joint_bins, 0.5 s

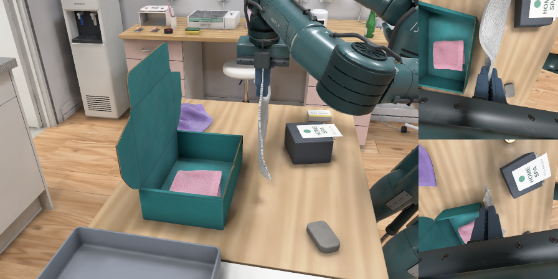R joints 115 23 -99 94 -67 90 -20, 440 -55 1077, 1 0 -100, -100 0 -1, 3. L joints 104 41 -85 102 106 -94 -26, 442 136 1074, 1 -14 -99, -100 0 -1, 3. Torso joints 381. Base. Camera 371 948 1411, 21 -84 -50, -97 -22 -3

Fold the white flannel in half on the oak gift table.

128 90 135 123 133 121 161 8 126 180 136 161 132 118 110 6 128 128 128 128
